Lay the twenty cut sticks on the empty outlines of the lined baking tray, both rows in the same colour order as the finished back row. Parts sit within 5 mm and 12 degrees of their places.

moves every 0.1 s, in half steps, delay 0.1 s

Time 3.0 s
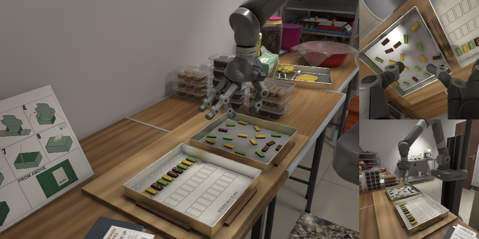C525 R547604501501600499405500470048t500456676i530623659m500527678r470623659e607470456

R550542555503520499500t500512500
R549542552501520498500t500513500
R547542552500518500500t500504499m500494499
R547542552502518501500t500511496i500499501m500481493r500499501
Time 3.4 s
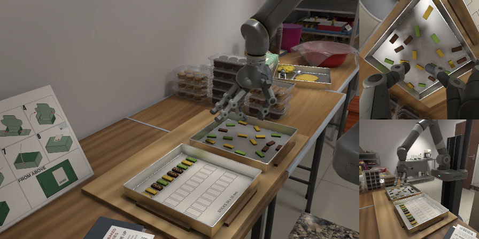C525 R558614513501600499401501484031t500469676i530623659m500524678r470623659e605473463

R543542546502518501500t500503499i500502498m500498499r500502498
R534542537500514500500t500511497i500499500m500490496r500499500
R524540526501510498500t500501502i500503497m500511504r500503497
R514534517503506499500i500505496m500509503r500505496
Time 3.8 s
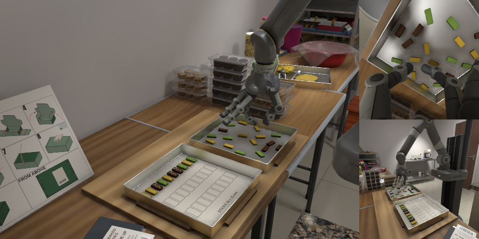C525 R567623523501600499400501496014t500476674i530620661m500513675r470620661e603476471

R508524508t500497502i500505496r500505496
R504514502i500504496r500504496
R500506500500500500500
R500502500
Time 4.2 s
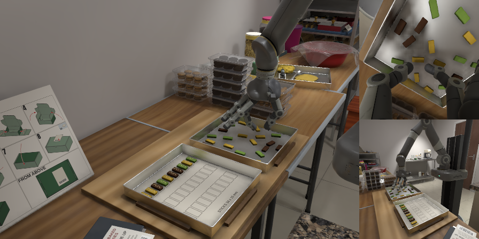C525 R568628524501600500400501498025t500475676i530624658m500523678r470624658e601479475

hold
hold
R501504498t500501500m500499500
R500518496t500505500m500495500
R501532494
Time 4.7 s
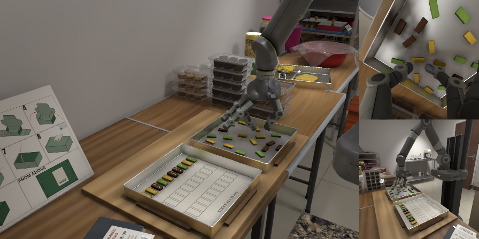C525 R568628524501600500400501498025t500475676i530625657m500523678r470625657e601479476

R502530496500498500500t500505500m500495500
R501520498t500505500m500495500
R500510500t500501500m500498500
Rt500504499i500497503m500494498r500497503
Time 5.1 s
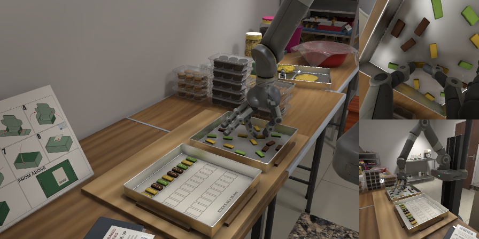C525 R568634523501600500400501497015t500480676i530625657m500518678r470625657e598482479

Rt500505499i500493506m500491497r500493506
Rt500505498i500493506r500493506
Ri500492506r500492506
R500502500i500492506r500492506
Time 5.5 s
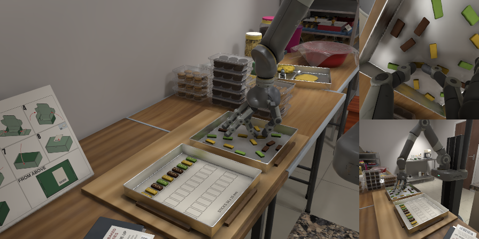C525 R568634523501600500400501497011t500481675i530620661m500515677r470620661e598482479

R500498500i500492506r500492506
R502492501i500492505r500492505
R502480501i500492505r500492505
R500472500i500492505r500492505
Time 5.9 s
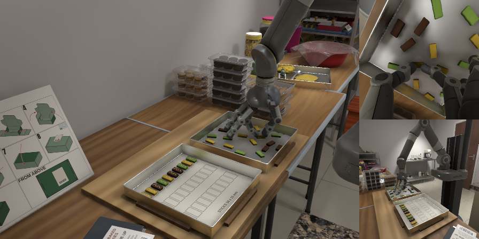C525 R568633523501600500400501497009t500482675i530611668m500514677r470611668e599482479

R500480500i500492505r500492505
Ri500492505r500492505
hold
hold
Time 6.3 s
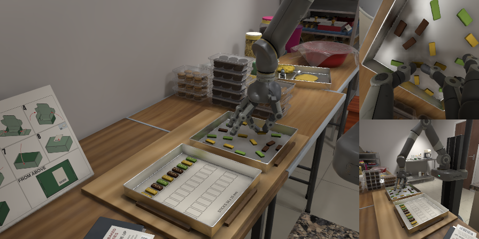C525 R568629523501600500400501497008t500482675i530601674m500513677r470601674e600480476

R489486486500502500500
R474472471499504502500
R453458444501508503500
R435454421501512503500
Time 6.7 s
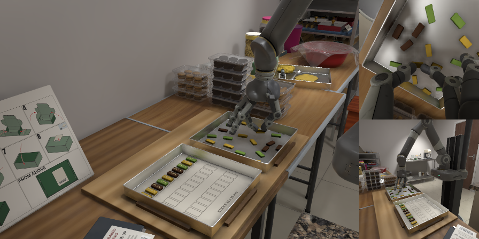C525 R566627520500600500400500499008t500482675i530598676m500513677r470598676e601478473

R420468405500516504500
R416486399499520506500
R414498398499522506500
R412498397499522506500
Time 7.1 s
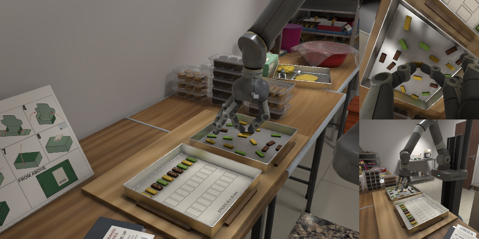C525 R549620501497600501401497511008t500482675i530598676m500513677r470598676e599474461

R413500396499522506500
R415500396501522507500
R414500398501522507500
R415500396501522507500
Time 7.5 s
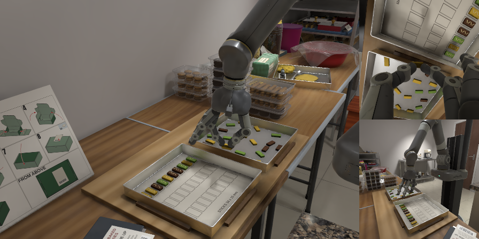C525 R530620478493600503404493528008t500482675i530598676m500513677r470598676e592474451

R413500396501522507500
R413500396501522507500e458516437
R415500396501522507500
R415502396503520508500
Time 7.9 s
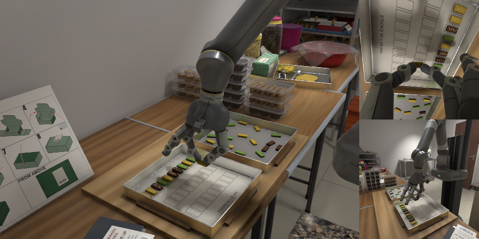C525 R511620455490599506411488543008t500482675i530598676m500513677r470598676e583477439

R418514404504516506500
R427528413502514505500
R445542436500510504500
R469548462
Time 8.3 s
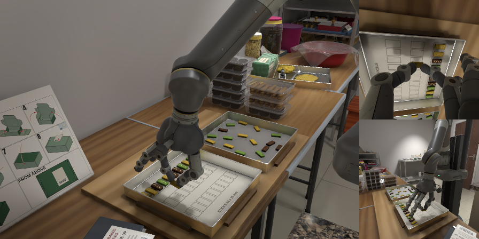C525 R493623434487599509418484555008t500482675i530598676m500513677r470598676e572485425

R487540485499502502500
R497526497
R501516503
R501510503
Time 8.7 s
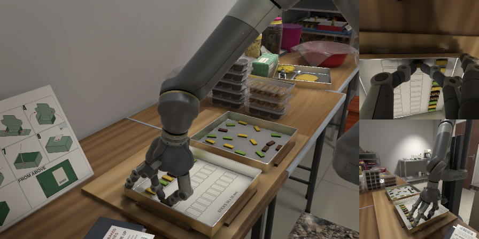C525 R488631429487599510420483557008t500482675i530598676m500513677r470598676e566491421

R499506502
R501504503500500500500
Rt500504499i500499500r500500499
hold
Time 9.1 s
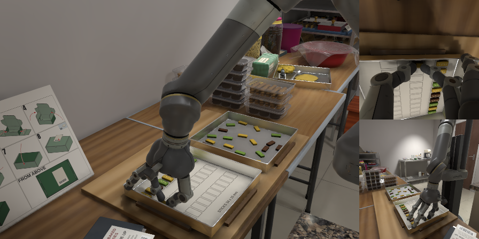C525 R488633429485598510420482557008t500482675i530599675m500513677r470598676e565491421

Ri500500499m500495498r500501499
R500504500t500501499i500505497m500499499r500508496
Rt500496500i500512493m500505500r500519489
R500496500t500492501i500521486m500510501r500520487
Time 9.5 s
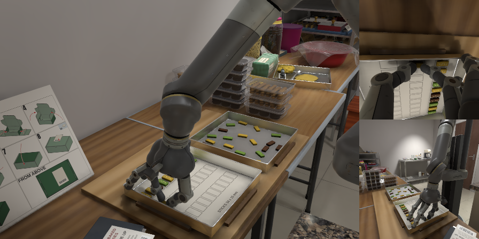C525 R488633429485598510419482556008t500482675i530601673m500513677r470599674e565492421

R503484503t500491501i500518487m500510501r500516489
R513460515500502500500i500514489m500507501r500512490
R526440531499506497500t500497500
R548442559497510497500
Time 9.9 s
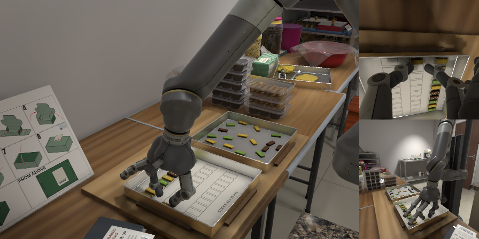C525 R489629430485598510420482557024t500475676i530621660m500523678r470621660e568489422

R568458583497516497500r500504496
R583480598495522496500
R587494604496524494500
R586500606496528494500
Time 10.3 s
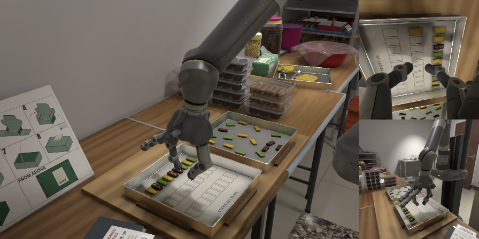C525 R503619447488599509427485566026t500474676i530624657m500523678r470622660e579480430

R589500605494530493500
R589500605494530493500
R588500607494528493500
R587500604494528495500
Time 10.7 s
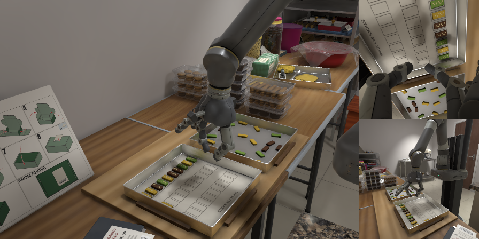C525 R523619470494600507443491581026t500474676i530624657m500523678r470622660e586476440

R589502605494530495500
R588506607495528496500
R587512604495526496500
R584524601495524498500
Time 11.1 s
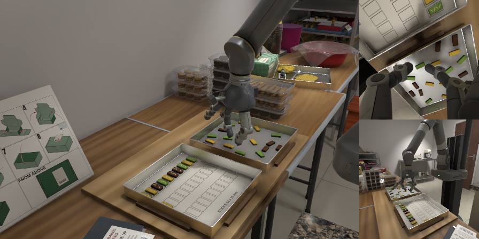C525 R542620493498600503461497592026t500474676i530624657m500523678r470622660e591474451

R577536591496518498500
R558534567498512499500
R536522542501508498500
R515510520
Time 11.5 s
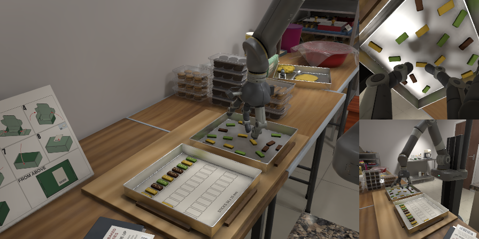C525 R559627512500600499475501597026t500474676i530624657m500523678r470622659e591478463

R504504506500500500500
hold
hold
R499518497t500503500m500496500r500503497
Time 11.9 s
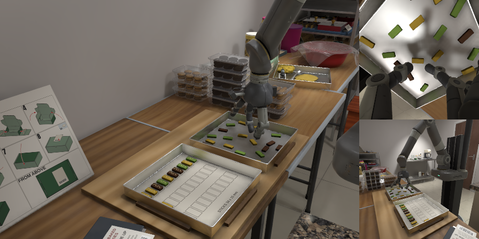C525 R561628515500600499476501597026t500474676i530624657m500523678r470622659e591479466

R499534497501502498500t500504500m500495500
R500532500
R498520499t500504500m500495500
R501508498t500504500m500495500
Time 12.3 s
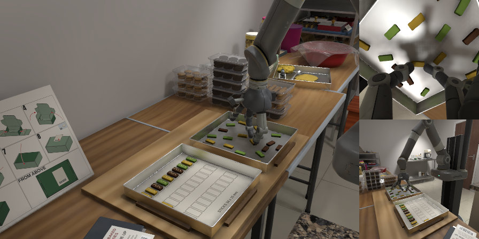C525 R561633515501600499477501597019t500477675i530624657m500519678r470621660e587482468

Rt500504500m500501500
Rm500501500
Rt500501500m500496499r500503497
Rt500502499i500495504m500491497r500501499
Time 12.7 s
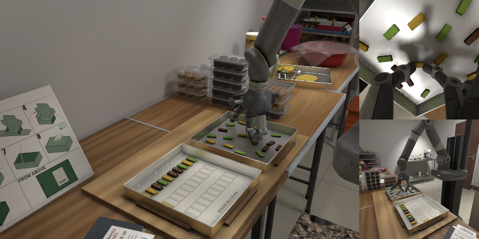C525 R561634514501600499477501597013t500482675i530624657m500518678r470621660e587482468

Ri500493506m500490497r500497502
R500498500t500503499i500492506m500491497r500494504
R500492500i500492506r500493505
R500480500i500492506r500496503
R500472500i500492505r500499501
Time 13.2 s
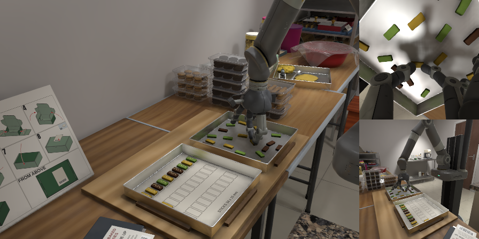C525 R561633514501600499477501597010t500481675i530616664m500514677r470610668e587482468

R500480500i500492505r500501499
Ri500492505r500501499
Ri500492505
Ri500492504r500497502
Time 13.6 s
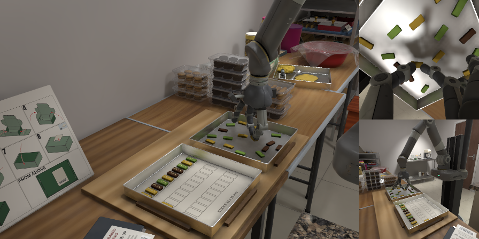C525 R561630514501600499477501597009t500481675i530607670m500513677r470608670e589480466

R499496497i500491504r500495503
R490486489502498501500
R478474475502494501500
R458460451502488501500i500498502r500498501
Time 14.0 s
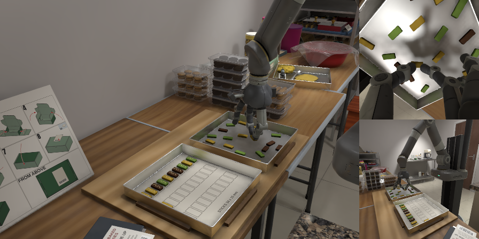C525 R560628514500600499476501597008t500481675i530597675m500512677r470604672e590479464

R440454429502484501500r500498501
R424468409502480501500r500498501
R414488398504474502500r500498501
R410498397504472502500r500498501
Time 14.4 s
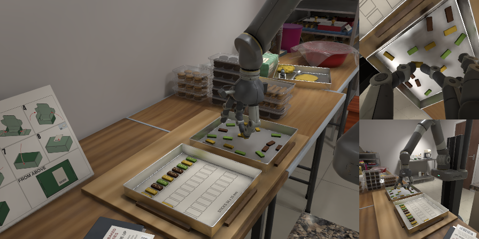C525 R548620499499600501465499594008t500481675i530595676m500512677r470602673e592475454

R411500395504470502500r500498501
R411500395505470504500r500498501e471508452
R410500397505470504500
R413500396503472503500r500498501
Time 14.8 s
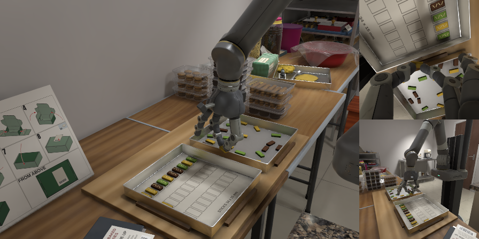C525 R528620476497600505445495583008t500481675i530595677m500512677r470600674e587476443

R412500397503472503500
R412500397502472505500
R414504398502472505500r500499500
R423516409503476503500
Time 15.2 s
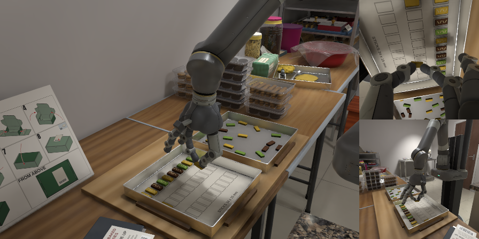C525 R508620453494600507429491569008t500481675i530595677m500512677r470599675e579479434

R432528422503482503500r500499500
R453542444500488504500r500497501
R471548467498492504500
R488540488
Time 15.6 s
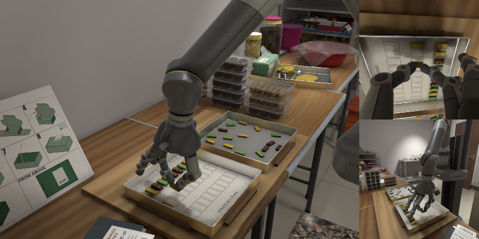C525 R493626436491599508419488558008t500481675i530595677m500512677r470597675e569487427

R498526499
R502514501
R502510501
R500506500
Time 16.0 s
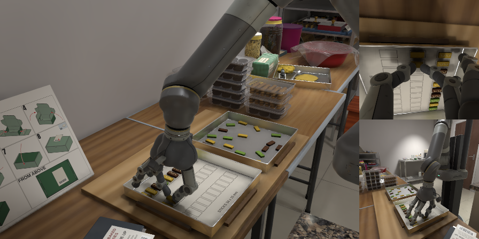C525 R492632434490599507419488557008t500481675i530595677m500512677r470595676e565491426

hold
R501500503
hold
hold
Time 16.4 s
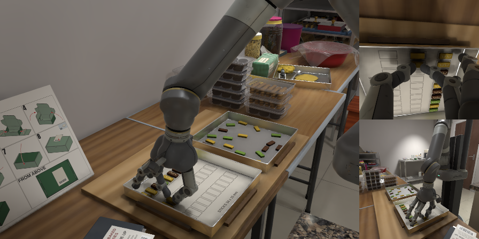C525 R492633434490599507419488557008t500481675i530595677m500512677r470595676e565491426

R500500500
Rt500503499i500503498m500497499r500502499
R500502500t500499500i500514492m500503500r500514493
R500500500t500495500i500519489m500509501r500524486
R500492500t500493501i500525483m500511502r500522486
R506472505500498500500t500492501i500518487m500509501r500517487
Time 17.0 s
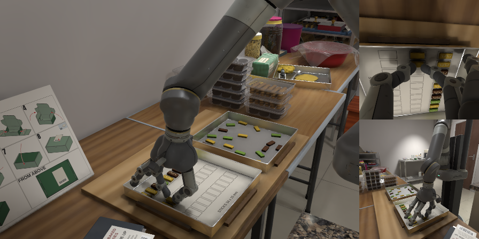C525 R492633434490599507419488557011t500481675i530606671m500515677r470607670e565491426

R517448516500494500500t500496501i500512491r500506494
R537440536500486500500r500505496
R560448557499478497500r500505496
R580468575498470495500r500503497
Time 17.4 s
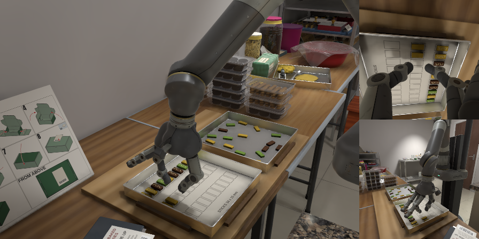C525 R496624438489599506416488553026t500474676i530625657m500523678r470619662e572484430

R593486587498460495500i500501499r500504496
R597498591498454495500
R599500592498452495500
R599500592499452493500
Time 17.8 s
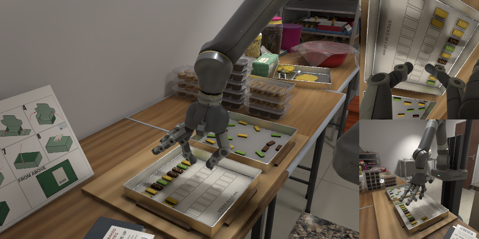C525 R515620456491600502404491526026t500474676i530623658m500524678r470624658e585476443

R597500591501450494500
R597502591501450494500
R600500590501450494500
R599500592501450494500
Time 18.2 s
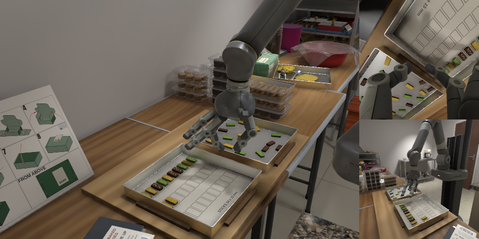C525 R537620476494600499401494489026t500474676i530623658m500524678r470625657e597473453

R599500592502450495500
R598504590502454495500
R596506589504458495500
R586518578504464495500
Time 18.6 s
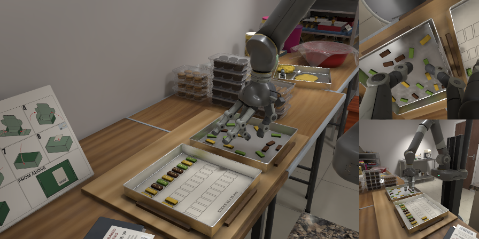C525 R559620496498600499412497453026t500474676i530623658m500524678r470625657e607471461

R569532561502474495500e499514537
R545536542502484496500
R521530522503492499500
R508518508503496499500
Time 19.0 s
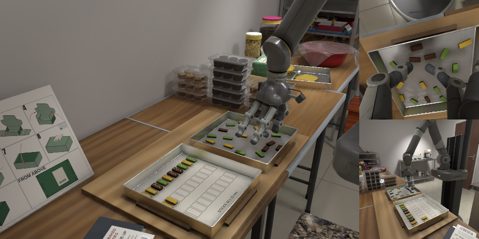C525 R574626510500600499423500436026t500474676i530623658m500524678r470625657e609474469

hold
hold
hold
R498518499t500505499m500496500
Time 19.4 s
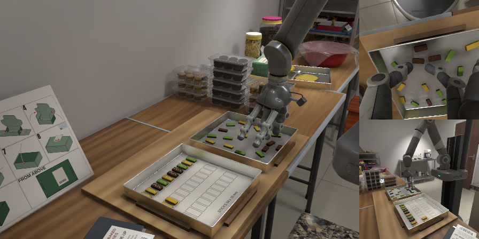C525 R575628511501600500424501435026t500474676i530623658m500524678r470625657e608475470

R498534499t500506499
R498532499t500506500m500496500
R500520500t500505500m500496500
Rt500504500m500496500
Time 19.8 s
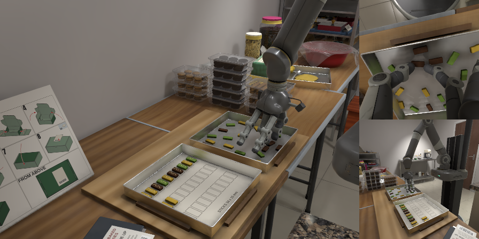C525 R575633511501600500424501435018t500479676i530623658m500520678r470625657e605477474

Rm500496500
Rt500501500i500501499m500497499r500499501
R501504498t500504499i500498502m500493498r500494505
Rt500505498i500493506m500492497r500493506
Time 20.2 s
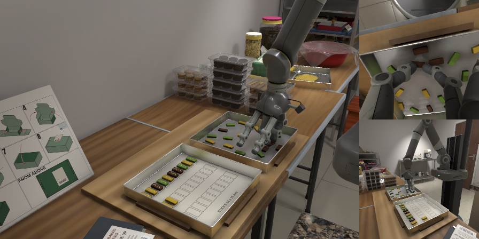C525 R575634511501600501424501435012t500482675i530623658m500517678r470624657e604477475

Ri500490508r500492506
R500498500i500490508r500492506
R500492500i500492506r500492506
R500480500i500495504r500492505
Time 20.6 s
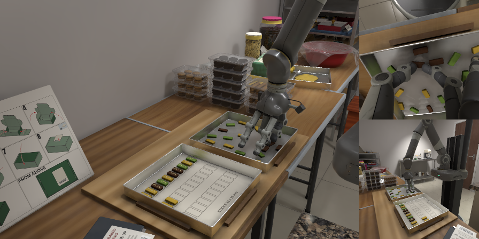C525 R575634511501600501424501435010t500483675i530614666m500516677r470616664e604477475

R501472498r500492505
R500480500i500498501r500492505
Rr500492505
Ri500501499r500492505
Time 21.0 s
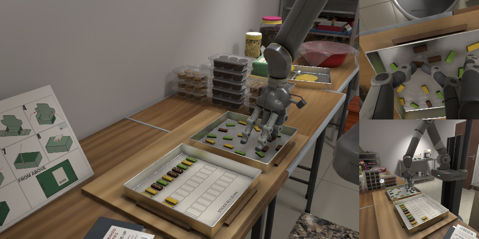C525 R575629510500600501424501435009t500483675i530607671m500515677r470606670e607475471

Rr500492504
R499496497
R490486489500504500500
R474474475500510500500r500497501
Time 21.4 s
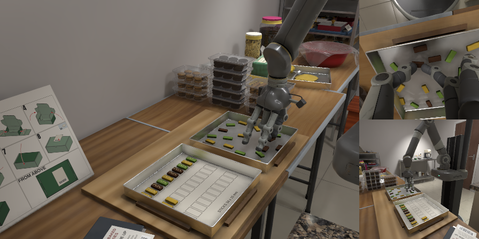C525 R575629511501600501424501435008t500483675i530603673m500515677r470597675e607475471

R450460456499518502500
R426454436497528501500
R411468421497540503500
R403488413498546504500
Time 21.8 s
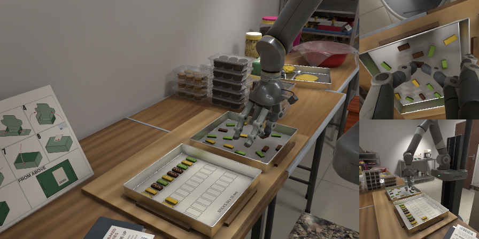C525 R564621501500600500416500446008t500483675i530603673m500514677r470594676e607472462

R399496411498550504500
R398498409498554505500
R401500408498556505500
R402500410499554506500
